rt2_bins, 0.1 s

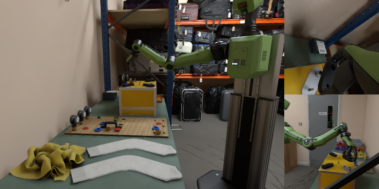R 416 -706 291, -22 -3 -97, 8 -100 1, 89, tips 15 -4 124, 24 100 125, 6 100 125, -11 43 56. Base. Camera 1184 514 391, -57 -80 -20, -82 58 0

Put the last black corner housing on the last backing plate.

0 128 128 123 128 128 128 58 128 128 128 128 128 128 128 128 128 128 128 128 128 128 128
